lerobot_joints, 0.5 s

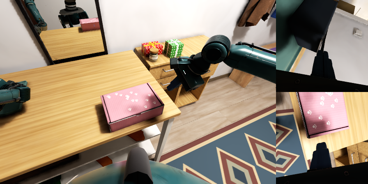R joints 79 50 -78 108 84 -69 122, 489 -131 961, 24 38 -89, 86 35 38, 0. L joints 77 51 -122 51 13 -65 46, 565 688 892, 35 93 -14, -8 18 98, 0. Torso joints 383. Base. Head 0 45. Camera 111 1 1313, 71 0 -71, 0 -100 0
{"right_j1.pos": 78.8, "right_j2.pos": 49.6, "right_j3.pos": -77.8, "right_j4.pos": 108.3, "right_j5.pos": 84.5, "right_j6.pos": -69.0, "right_j7.pos": 122.2, "right_grip.pos": 0, "left_j1.pos": 76.6, "left_j2.pos": 50.6, "left_j3.pos": -121.7, "left_j4.pos": 51.3, "left_j5.pos": 12.8, "left_j6.pos": -65.5, "left_j7.pos": 46.0, "left_grip.pos": 0, "t1.pos": 382.7, "forward.pos": 0.0, "left.pos": 0.0, "turn_left.pos": 0.0, "pan.pos": 0.0, "tilt.pos": 45.0}

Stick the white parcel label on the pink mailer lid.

{"right_j1.pos": 78.8, "right_j2.pos": 49.6, "right_j3.pos": -77.8, "right_j4.pos": 108.3, "right_j5.pos": 84.5, "right_j6.pos": -69.0, "right_j7.pos": 122.2, "right_grip.pos": 0, "left_j1.pos": 87.9, "left_j2.pos": 60.0, "left_j3.pos": -122.1, "left_j4.pos": 78.9, "left_j5.pos": 7.2, "left_j6.pos": -76.7, "left_j7.pos": 40.8, "left_grip.pos": 0, "t1.pos": 382.8, "forward.pos": 0.0, "left.pos": -0.1, "turn_left.pos": 0.0, "pan.pos": -0.1, "tilt.pos": 45.0}
